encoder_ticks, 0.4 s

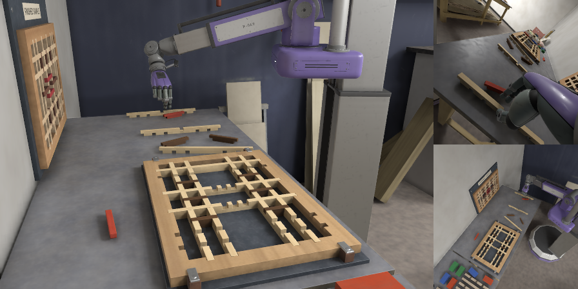R joints 5 75 121 32 -94 -122, 571 44 841, 0 0 -100, -40 92 0, 21, tips 15 29 122, 24 66 123, 6 66 123, -9 31 78, -18 32 70. Torso joints 700. Base. Camera 293 1492 1202, 5 -94 -34, -100 -5 0
2108,2899,121,2414,980,659,21,15,29,122,24,66,123,6,66,123,-9,31,78,-18,32,70,700,0,0,2048

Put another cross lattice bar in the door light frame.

2107,2895,122,2412,985,657,21,15,30,122,24,66,123,6,66,123,-9,31,78,-18,32,70,700,0,0,2048
